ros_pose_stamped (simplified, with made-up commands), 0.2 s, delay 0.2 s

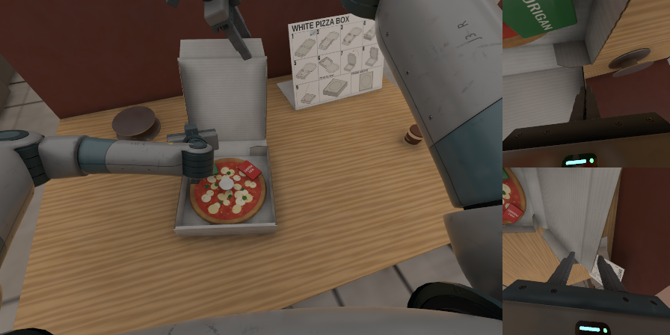R 768 -54 307, 28 -43 -86, 94 -6 34, 56. L 680 139 100, 88 22 -43, -19 98 11, 2. Base. Head -6 54. Camera 130 -6 628, 57 -6 -82, -10 -100 0
right_pose: {position: {x: 0.7684, y: -0.0542, z: 0.3069}, orientation: {x: 0.727, y: 0.634, z: -0.037, w: 0.263}}
right_gripper: {position: 0.0562}
left_pose: {position: {x: 0.6802, y: 0.1395, z: 0.0998}, orientation: {x: -0.053, y: 0.844, z: 0.095, w: 0.525}}
left_gripper: {position: 0.0019}
base: {forward: 0.0000, left: 0.0000, turn_left: 0.000}
head: {pan: -0.098, tilt: 0.951}

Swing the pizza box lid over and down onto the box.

right_pose: {position: {x: 0.7549, y: -0.0536, z: 0.3026}, orientation: {x: 0.727, y: 0.634, z: -0.036, w: 0.263}}
right_gripper: {position: 0.0429}
left_pose: {position: {x: 0.6798, y: 0.1395, z: 0.1005}, orientation: {x: -0.054, y: 0.842, z: 0.096, w: 0.528}}
left_gripper: {position: 0.0002}
